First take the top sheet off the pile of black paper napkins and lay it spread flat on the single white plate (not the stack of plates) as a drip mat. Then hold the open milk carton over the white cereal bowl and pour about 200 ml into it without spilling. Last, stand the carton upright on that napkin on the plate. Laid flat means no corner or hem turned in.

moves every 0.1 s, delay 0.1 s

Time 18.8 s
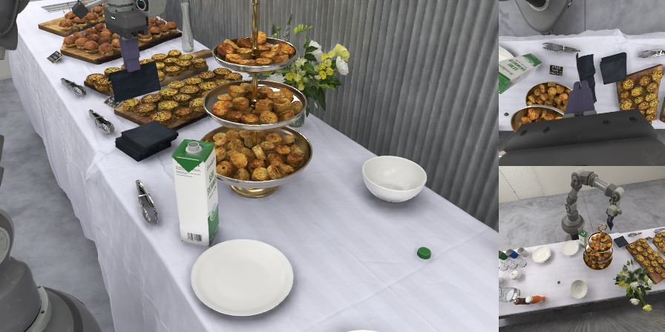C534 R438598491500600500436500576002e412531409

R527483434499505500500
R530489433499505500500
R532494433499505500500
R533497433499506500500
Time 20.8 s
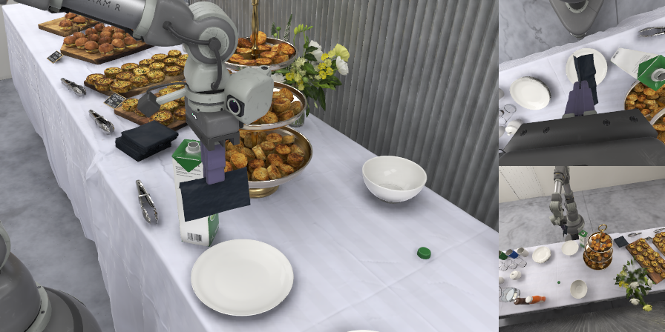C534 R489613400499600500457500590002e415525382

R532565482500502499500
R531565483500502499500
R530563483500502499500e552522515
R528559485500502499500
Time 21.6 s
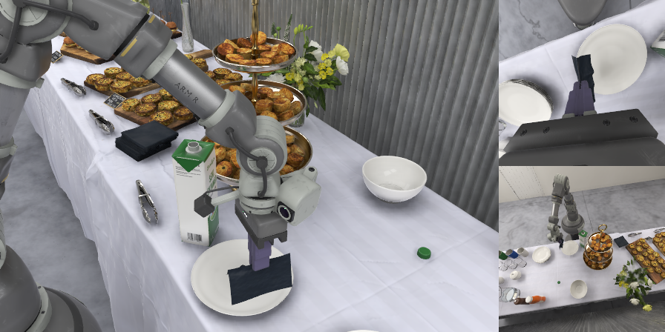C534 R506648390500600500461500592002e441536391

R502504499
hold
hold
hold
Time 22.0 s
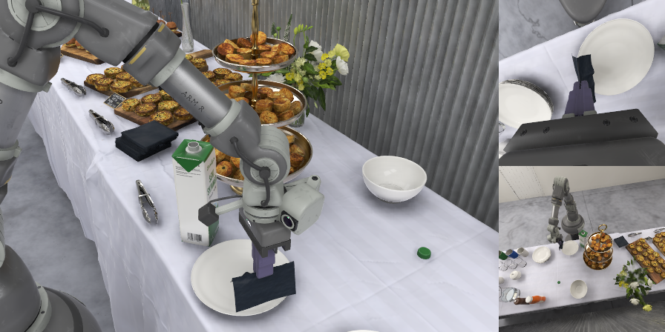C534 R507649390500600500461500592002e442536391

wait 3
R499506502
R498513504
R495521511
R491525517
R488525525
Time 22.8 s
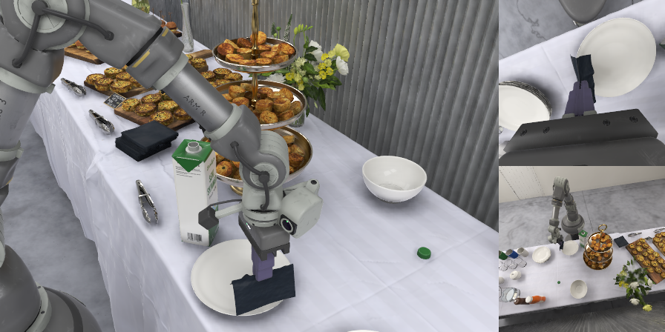C534 R506654392500600500461500592002e444538393

R486523530
R486520533
R485517533
R486515532
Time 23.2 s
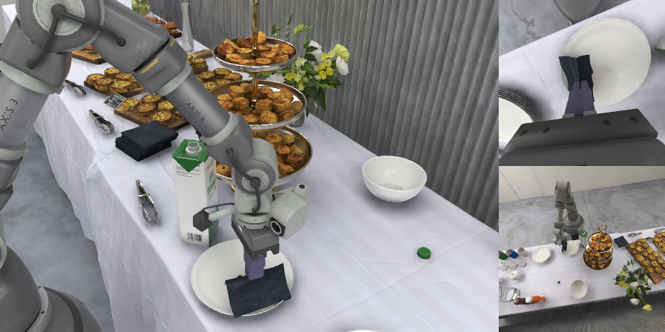C534 R502661401500600499461501592002e445540398

R486514530
R488514527
R490516521
R493518515
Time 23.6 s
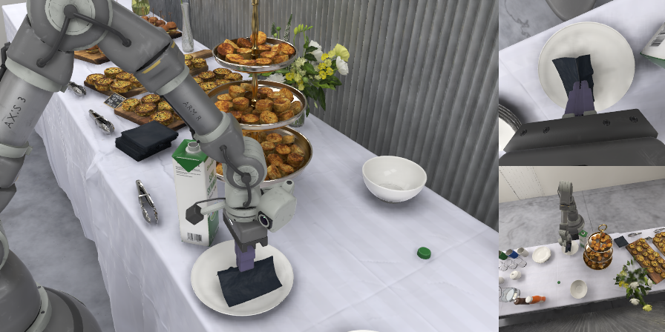C534 R498665410500600499461501592002e445542403

R496519509
R498518505
R499516502
R499512501
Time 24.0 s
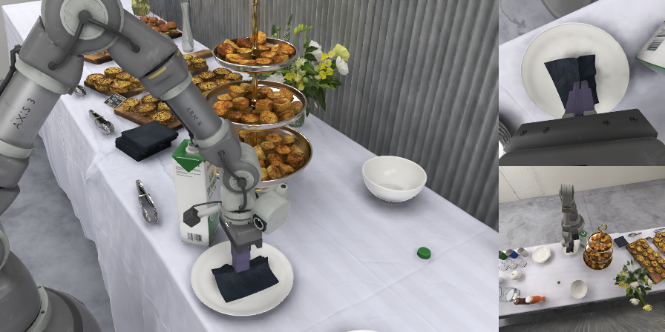C534 R497671413500600499461501592002e447545405

hold
hold
hold
hold
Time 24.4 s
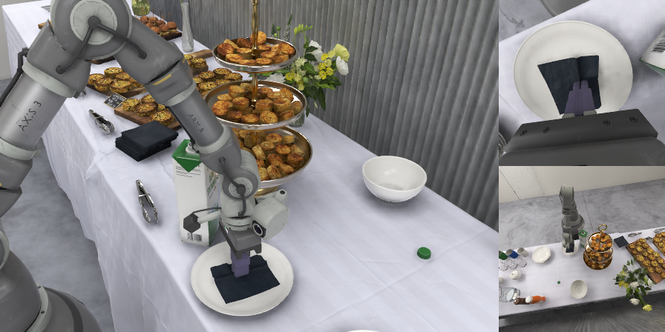C534 R496674414500600500461500592002e448546406

hold
R500500500
R500502500
R500504500
R500506500
R500506500
R500500500
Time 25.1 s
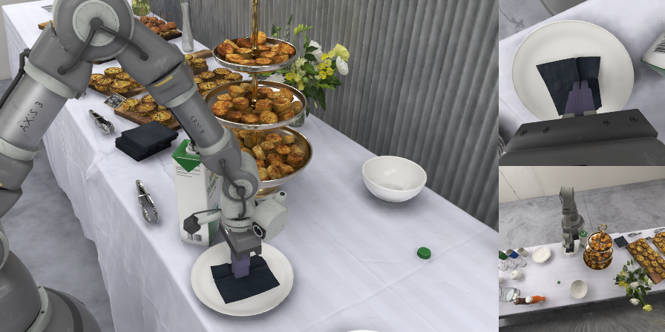C534 R496675414500600500461500592002e449546406

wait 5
R500500500500500500510
R500500500500500500507
hold
hold
hold
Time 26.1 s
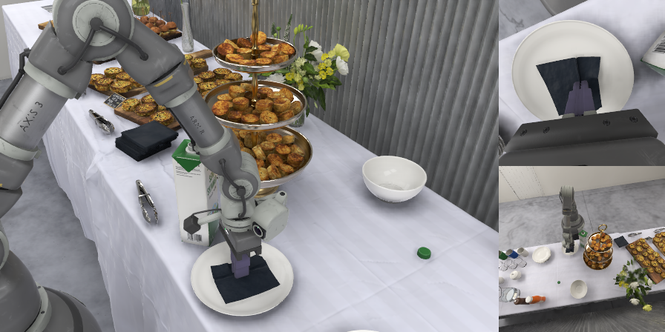C534 R496674414500600500461500592007e449546406

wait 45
R500500500500500500505
hold
hold
hold
R500500500500500500506
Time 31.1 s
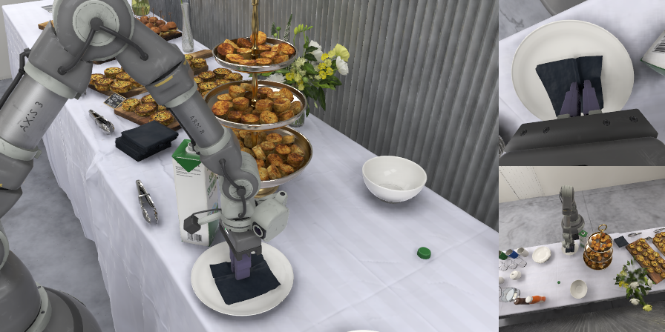C534 R496674414500600500461500592012e449546406

hold
R500500500500500500505
hold
hold
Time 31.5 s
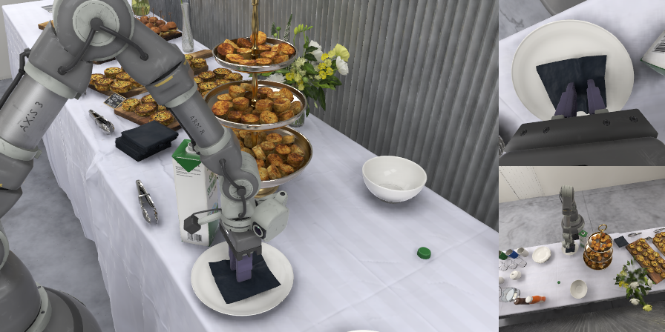C534 R496674414500600500461500592023e449546406

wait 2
R500494500
R500485499
R499469499
R497454499501500499500
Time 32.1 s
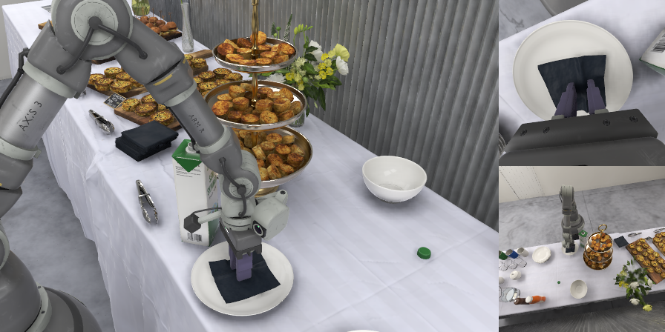C534 R496672414500600500461500592023e447544405

R493441499501501498500
R489433498502503496540
R484430497502504495540
R481429496502505494540
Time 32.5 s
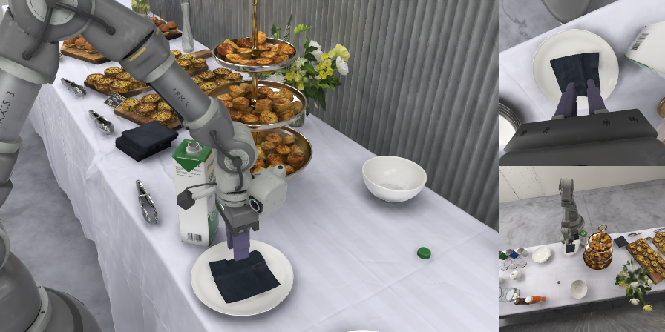C534 R495654413503600501463500593023e432534398

R479430496502505493540
R478430495502505493540
R478430495503505492540
R477430495503505492531
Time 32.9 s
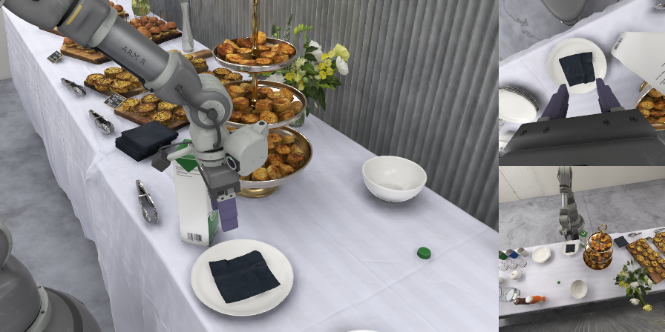C534 R487629412512599504468500595082e413525385

R476430497503506491500
R474432499502507489500
R471436504502509486500
R469442508502510483500
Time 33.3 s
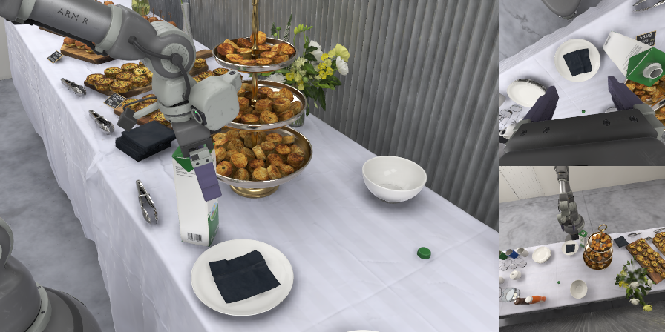C534 R479608411524597505475501597094e396523368

R468452513502511480500
R468463516502512479500
R469474520502513478500
R470483521502513478500
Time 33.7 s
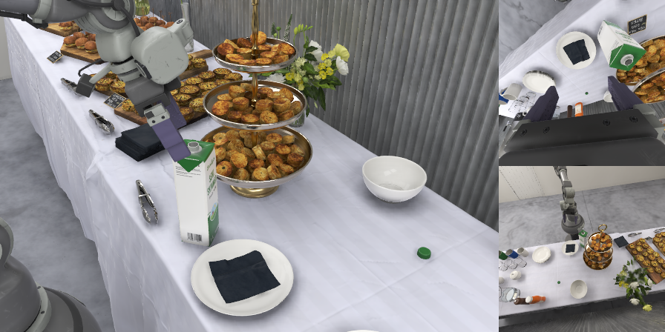C534 R471596415543590503486503599094e383526357

R472491524502512478500
R473498525501512478500
R474507527501512478500
R476515529501513478500
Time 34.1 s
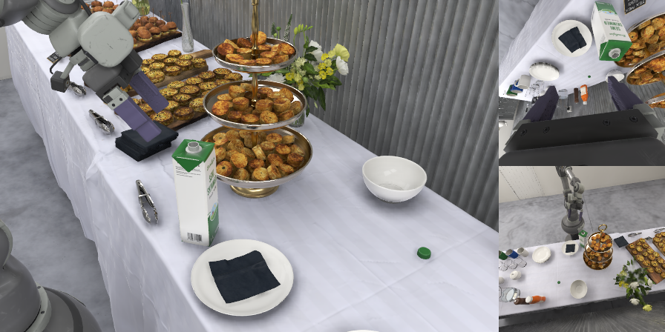C534 R462593422563577497501503600094e377527358

R480528531501512479500
R484540534500512480500
R489550535500509483500
R494557534501507486500
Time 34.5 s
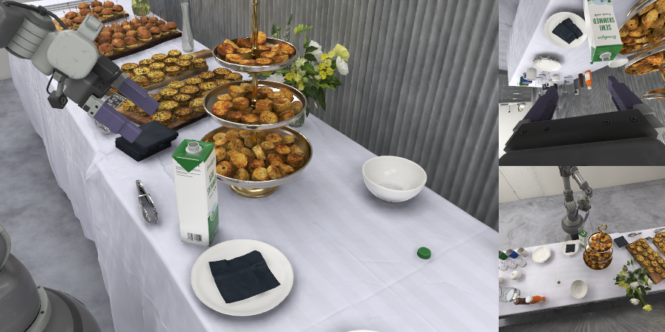C534 R455602432578561486515503599094e388523374

R499562531501505489500
R503565529501504492500
R504564528500504493500e579538587
R504560525499504494500
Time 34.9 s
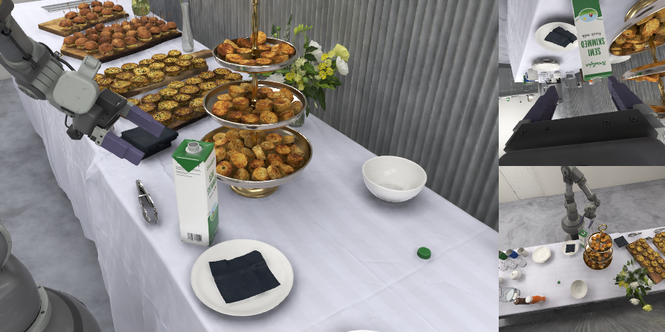C534 R456623443585550480522500597094e416529401

R503549519
R502535513499501497500
R501520507
R501510503500500499500
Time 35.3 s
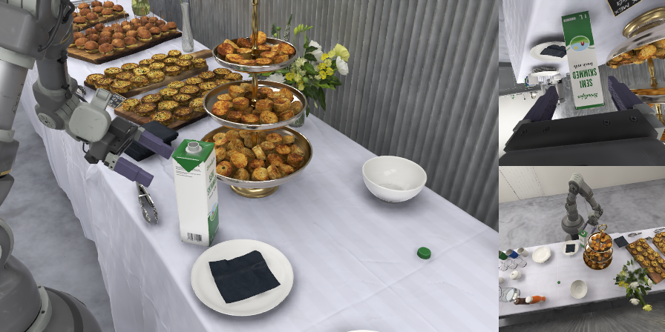C534 R456635448586546478525500597094e427540417

hold
R500501500
hold
hold
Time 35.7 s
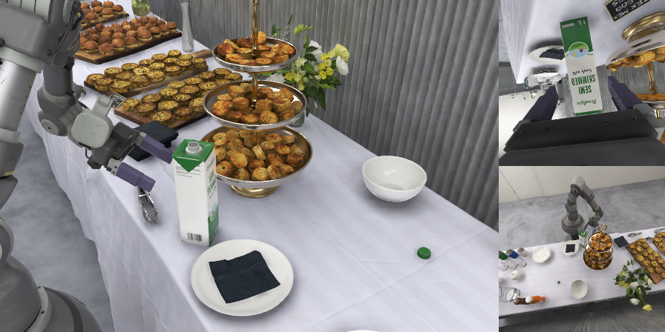C534 R457637448586545478525500597094e427541419

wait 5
R506502498
R513506496
R526513493
R537519490e522509499
R544523488e527512499
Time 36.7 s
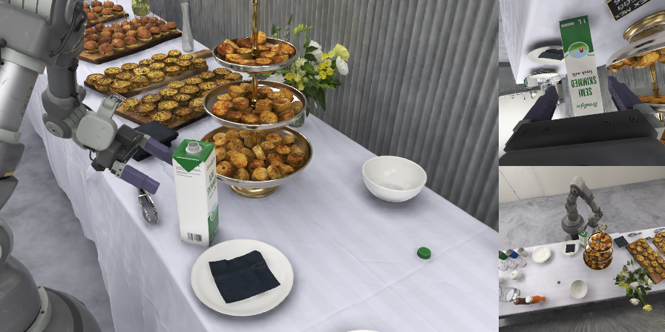C534 R463640447586545478525500597094e431542419

R546524487e528513498
R539520489e524512498
R530515492
R518509495
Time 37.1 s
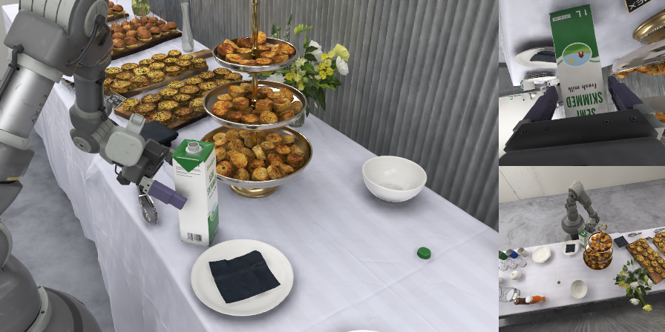C534 R475647443586545478525500597094e439546418

hold
hold
R500500500500500500492
hold
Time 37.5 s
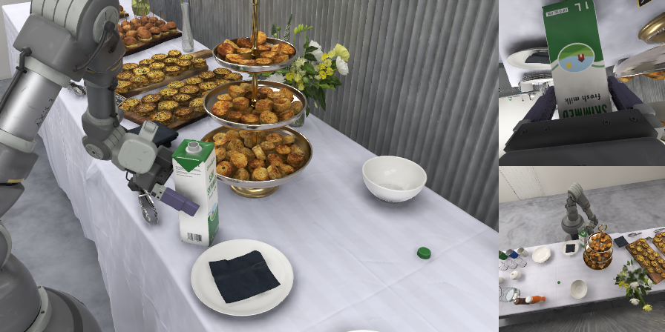C534 R478648442586545478525500597094e440547418

hold
hold
R500500500500500500492
hold
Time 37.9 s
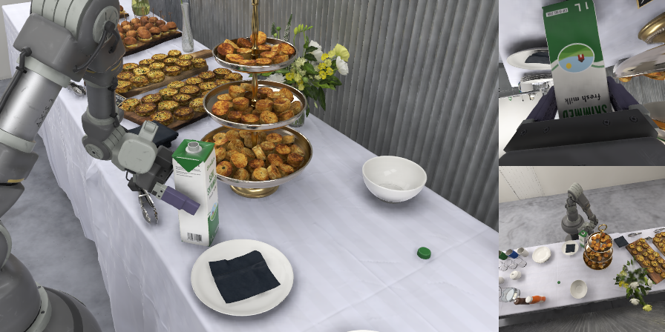C534 R478648443586545478525500597078e440547418

R500500500500500500492
hold
R500499499500500500492
hold
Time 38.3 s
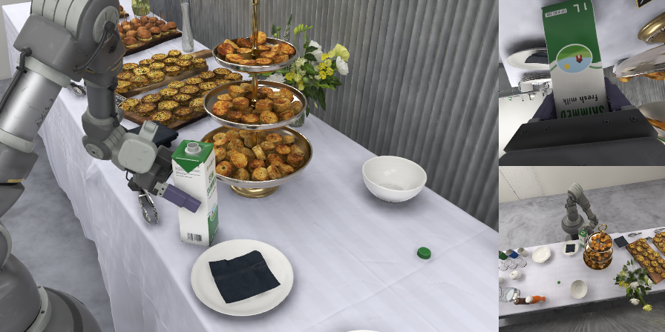C534 R478648443586545478525500597071e440547418

hold
hold
R500495499500500500492
R500489499
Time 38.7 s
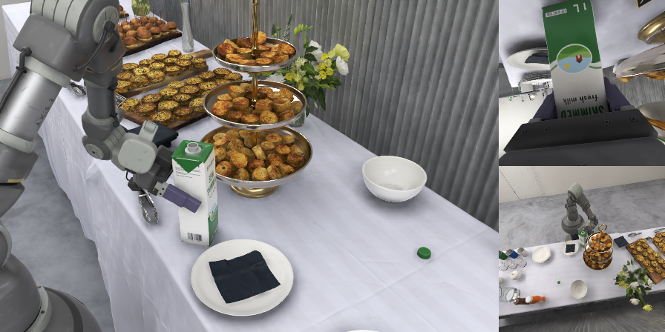C534 R478648443586546478525500597071e440547418

R500478499
R500469500
R499467500
R499472500
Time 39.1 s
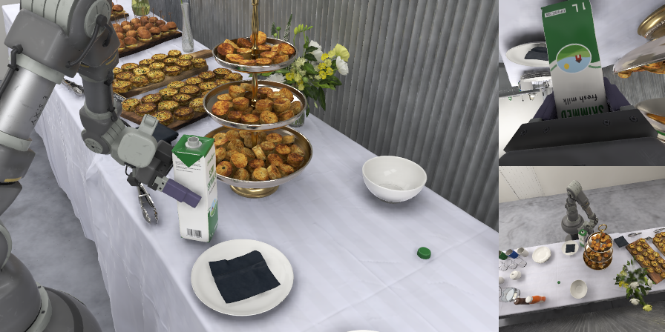C534 R478642442586546478525500597070e436541413

R499482500
hold
hold
hold
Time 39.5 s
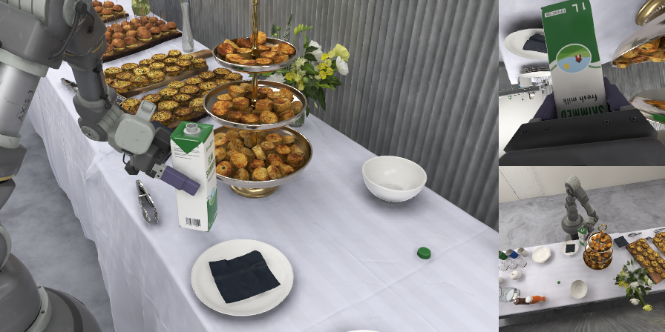C534 R478637443586546478525500597070e433539410

hold
hold
hold
hold
